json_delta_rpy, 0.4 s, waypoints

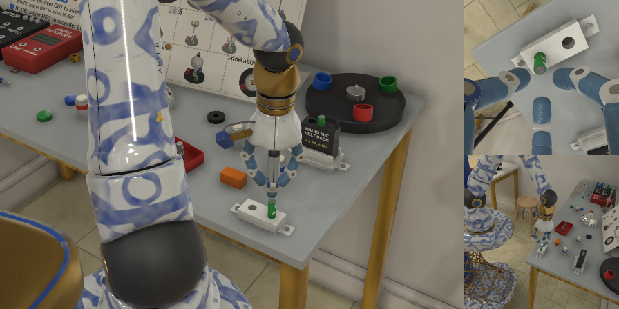R 423 -25 875, -1 1 -100, 95 30 -1, 24, tips 0 -20 147, 17 10 147, -17 10 147. Base. Camera -333 -242 1507, 75 29 -59, 35 -94 -1

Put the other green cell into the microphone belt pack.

{"arm": {"position": {"x": -1.4, "y": -0.1, "z": -21.8}, "rotation": {"roll": 0.2, "pitch": -0.2, "yaw": 0.0}, "index": {"index_x": 0.7, "index_y": -0.1, "index_z": 0.0}, "middle": {"middle_x": 0.8, "middle_y": -0.7, "middle_z": -0.1}}, "base": {"forward": 0.3, "left": 0.2, "turn_left": 0.0}}
